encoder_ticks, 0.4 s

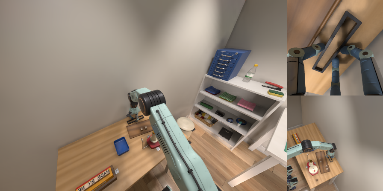R joints 10 52 64 2 55 -7, 607 -116 15, 0 -1 -100, 100 -6 0, 35, tips 0 -34 146, 17 12 145, -17 12 145. Torso joints 241. Base. Camera 48 161 707, 68 -46 -57, -56 -83 0
2164,2636,2775,2065,2677,1965,35,0,-34,146,17,12,145,-17,12,145,241,0,0,2048

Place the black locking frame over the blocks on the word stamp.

2163,2584,2785,2064,2718,1968,20,0,-24,144,14,3,143,-14,5,143,241,0,0,2048
